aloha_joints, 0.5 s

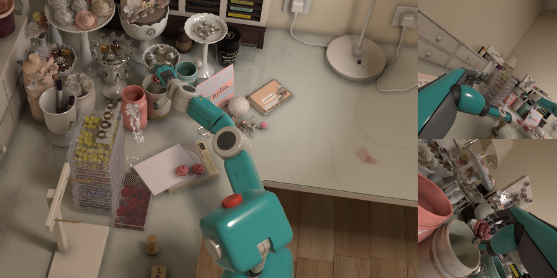R joints -49 109 31 38 56 -14 63, 378 -617 153, 34 -52 -78, 51 -60 62, 26, tips 10 13 81, 13 49 83, 3 50 82, -8 45 81, -18 45 72. L joints 43 73 -48 127 27 21 133, 321 69 179, -18 -97 16, -97 15 -17, 63, tips 10 8 81, 14 -69 82, 3 -70 83, -8 -70 80, -19 -69 68. Torso joints 215. Camera 143 682 1603, 3 -61 -79, -99 -13 6
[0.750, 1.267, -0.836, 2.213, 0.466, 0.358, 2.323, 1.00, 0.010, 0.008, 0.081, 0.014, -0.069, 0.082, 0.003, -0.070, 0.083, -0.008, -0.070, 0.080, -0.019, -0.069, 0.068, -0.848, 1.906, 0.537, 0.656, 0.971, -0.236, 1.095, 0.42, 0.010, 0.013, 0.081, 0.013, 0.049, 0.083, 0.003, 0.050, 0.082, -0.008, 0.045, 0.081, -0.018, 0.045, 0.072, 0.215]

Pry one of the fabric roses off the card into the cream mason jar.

[0.749, 1.268, -0.835, 2.214, 0.466, 0.358, 2.322, 1.00, 0.010, 0.008, 0.081, 0.014, -0.069, 0.082, 0.003, -0.070, 0.083, -0.008, -0.070, 0.080, -0.019, -0.069, 0.068, -1.008, 1.984, 0.546, 0.494, 1.142, -0.172, 1.094, 0.18, 0.010, 0.020, 0.080, 0.014, 0.046, 0.082, 0.003, 0.048, 0.082, -0.008, 0.045, 0.081, -0.018, 0.046, 0.072, 0.215]
